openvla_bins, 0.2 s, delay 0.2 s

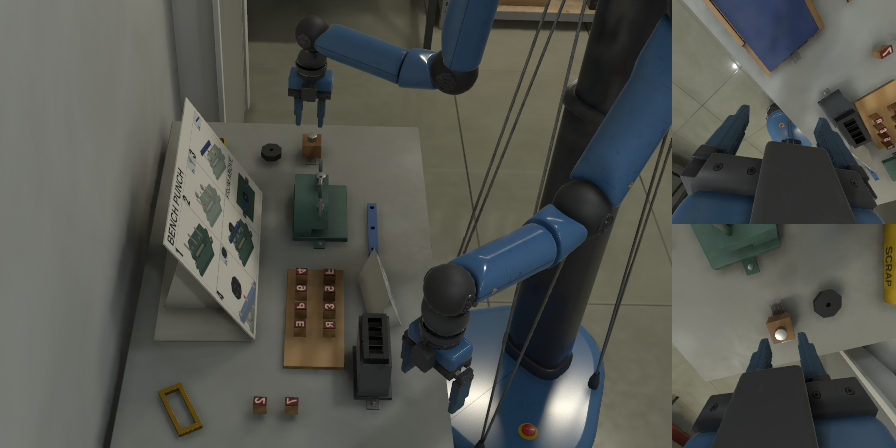R -60 -239 2161, -4 74 67, -100 -9 4, 39. L 155 255 1521, -4 72 69, -66 -54 52, 94. Base. Camera 1430, 4 -72 -69

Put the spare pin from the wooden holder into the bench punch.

129 129 129 129 126 127 106 128 128 128 128 128 128 255 128 128 128
